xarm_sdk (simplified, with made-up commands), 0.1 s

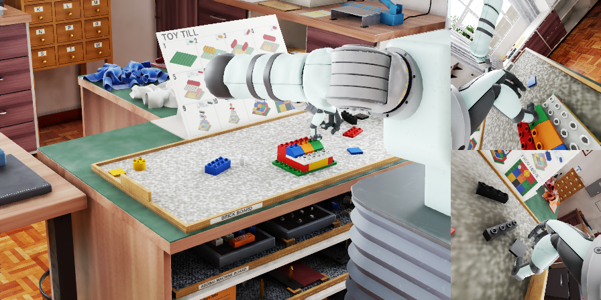R 627 -388 24, 0 0 -100, 100 9 0, 30, tips 13 10 91, 13 69 91, 5 37 62. L 452 -81 69, 0 -12 -99, 2 99 -12, 17, tips 13 -19 91, 14 -60 92, 5 -36 62. Camera -785 1135 723, 75 -55 -37, -59 -81 1
right.set_servo_cartesian([626.6, -387.7, 24.0, 179.8, -0.1, 95.4])
right.set_gripper_position(316)
right.move_thumb(12.7, 10.1, 90.6)
right.move_index(12.8, 68.8, 91.2)
right.move_middle(4.8, 36.5, 62.4)
left.set_servo_cartesian([452.0, -81.4, 69.3, -173.0, -0.1, 178.8])
left.set_gripper_position(177)
left.move_thumb(13.4, -18.7, 91.0)
left.move_index(14.4, -59.7, 91.5)
left.move_middle(5.3, -36.4, 62.3)

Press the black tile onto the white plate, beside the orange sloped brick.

right.set_servo_cartesian([626.8, -387.8, 22.9, 179.9, -0.1, 95.4])
right.set_gripper_position(294)
right.move_thumb(12.7, 12.1, 90.6)
right.move_index(12.8, 65.8, 91.2)
right.move_middle(4.7, 36.5, 62.5)
left.set_servo_cartesian([451.9, -81.2, 69.3, -173.0, -0.1, 178.8])
left.set_gripper_position(200)
left.move_thumb(13.4, -16.7, 91.0)
left.move_index(13.4, -62.7, 91.5)
left.move_middle(5.3, -36.6, 61.9)
